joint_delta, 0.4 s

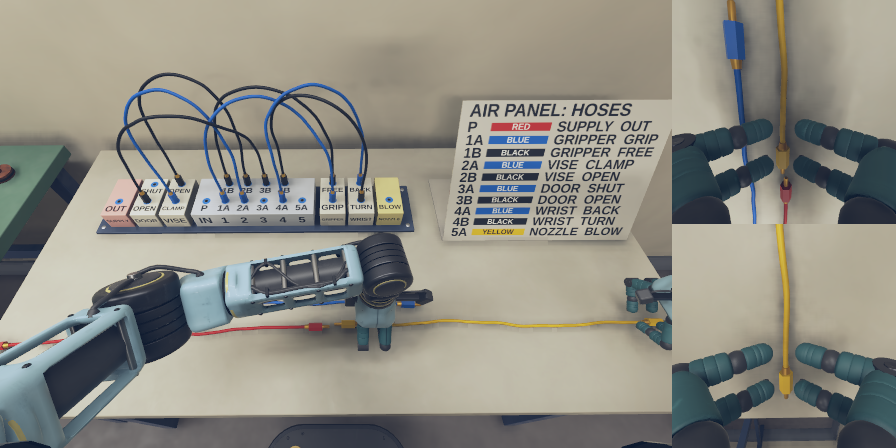R joints 4 88 -38 81 94 -56 -10, 342 -580 23, 1 0 -100, 100 0 1, 17, tips 19 -16 109, 19 17 109, -19 17 109, -19 -16 109. L joints 45 5 -81 91 45 -93 81, 339 -65 25, 0 0 -100, -100 0 0, 16, tips 19 16 109, 19 -16 109, -19 -17 109, -19 16 109. Torso joints 752. Base. Head 0 54. Camera 125 -3 642, 58 0 -81, 0 -100 0

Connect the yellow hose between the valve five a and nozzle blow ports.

R518430501449443488500499t500500500i500499500m500500500r500500500 L480494484451479546481499t500500501i500500500m500501500r500500500 B500500500
